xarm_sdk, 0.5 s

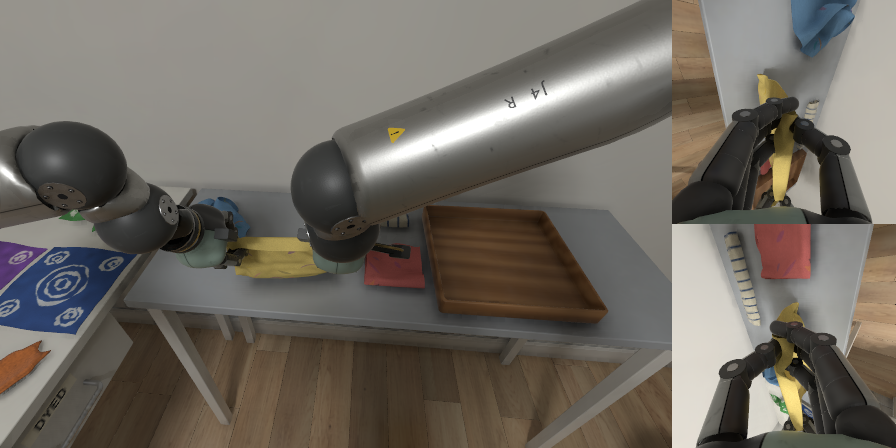R 536 38 150, 63 6 -78, -78 5 -62, 0, tips 0 -8 145, 23 -6 144, 0 7 149, -23 -6 144. L 531 226 147, 62 -6 -78, 78 4 62, 0, tips 0 10 145, 23 7 144, 0 -5 148, -23 6 143. Base. Camera 138 9 551, 75 7 -65, 9 -100 0
right.set_servo_cartesian([535.8, 37.8, 149.8, -141.3, 4.4, -90.2])
right.set_gripper_position(0)
right.move_thumb(0.0, -8.4, 144.9)
right.move_index(23.0, -5.8, 144.0)
right.move_middle(0.0, 7.0, 149.1)
right.move_ring(-23.0, -5.6, 144.0)
left.set_servo_cartesian([531.1, 226.2, 146.6, 141.3, 4.1, 89.3])
left.set_gripper_position(0)
left.move_thumb(0.0, 9.9, 145.0)
left.move_index(23.0, 6.5, 143.7)
left.move_middle(0.0, -5.4, 148.1)
left.move_ring(-23.0, 6.0, 143.5)
base.move(0.0, 0.0, 0.0)

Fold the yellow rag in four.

right.set_servo_cartesian([603.1, 36.9, 216.6, -143.2, 3.9, -90.3])
right.set_gripper_position(3)
right.move_thumb(0.0, 3.3, 139.2)
right.move_index(23.0, -6.2, 143.8)
right.move_middle(0.0, -7.0, 142.9)
right.move_ring(-23.0, -6.0, 143.8)
left.set_servo_cartesian([599.6, 228.7, 213.7, 143.3, 3.8, 89.5])
left.move_thumb(0.0, -2.8, 138.8)
left.move_index(23.0, 7.0, 143.1)
left.move_middle(0.0, 6.6, 142.9)
left.move_ring(-23.0, 6.5, 143.2)
base.move(0.1, -0.1, 0.0)
